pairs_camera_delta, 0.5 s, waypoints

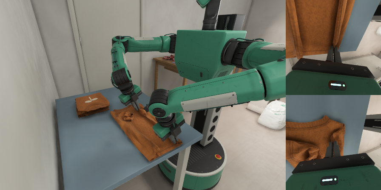R -32 70 771, 33 74 59, 73 -59 34, 4. L 127 179 566, 34 73 59, 78 -57 26, 3. Base. Camera 433, 0 -90 -44

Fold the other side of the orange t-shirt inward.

R: position x=-21 y=+0 z=-14 rotation rx=-0.1 ry=-0.4 rz=-1.0 grip=+2 | L: position x=-12 y=-1 z=-10 rotation rx=+0.5 ry=+0.0 rz=+0.2 grip=-3 | base forward=+0 left=+0 turn_left=+0.0
